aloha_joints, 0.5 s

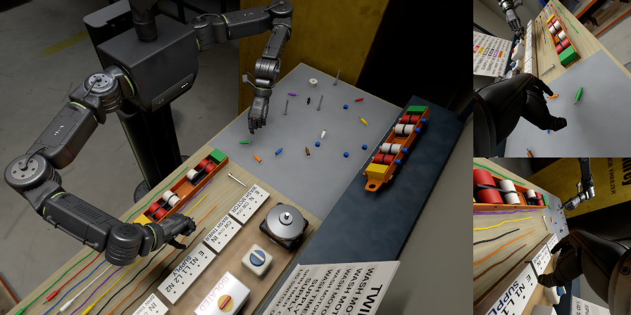R joints 82 73 -85 86 138 -69 -112, 513 -326 971, 41 25 -88, -27 95 15, 31, tips 13 10 105, 13 69 106, 5 37 62, -8 33 55, -18 32 50. L joints 99 64 -104 133 85 -49 -4, 394 133 949, 8 9 -99, -29 95 7, 33, tips 12 -8 104, 13 -71 105, 5 -36 62, -8 -34 55, -18 -33 50. Torso joints 690. Base. Camera 820 -501 1748, -38 47 -79, 77 64 1
[1.728, 1.114, -1.814, 2.330, 1.481, -0.863, -0.074, 0.41, 0.012, -0.008, 0.104, 0.013, -0.071, 0.105, 0.005, -0.036, 0.062, -0.008, -0.034, 0.055, -0.018, -0.033, 0.050, 1.424, 1.276, -1.480, 1.500, 2.408, -1.200, -1.953, 0.38, 0.013, 0.010, 0.105, 0.013, 0.069, 0.106, 0.005, 0.037, 0.062, -0.008, 0.033, 0.055, -0.018, 0.032, 0.050, 0.690, 0.000, 0.000, 0.000]

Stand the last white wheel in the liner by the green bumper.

[1.684, 1.718, -1.811, 2.402, 1.595, -0.828, -0.770, 0.41, 0.012, -0.008, 0.104, 0.013, -0.071, 0.105, 0.005, -0.037, 0.061, -0.008, -0.034, 0.055, -0.018, -0.033, 0.050, 1.421, 1.274, -1.482, 1.497, 2.407, -1.196, -1.956, 0.38, 0.013, 0.009, 0.105, 0.013, 0.069, 0.106, 0.005, 0.037, 0.062, -0.008, 0.033, 0.055, -0.018, 0.032, 0.050, 0.693, 0.000, 0.000, 0.000]
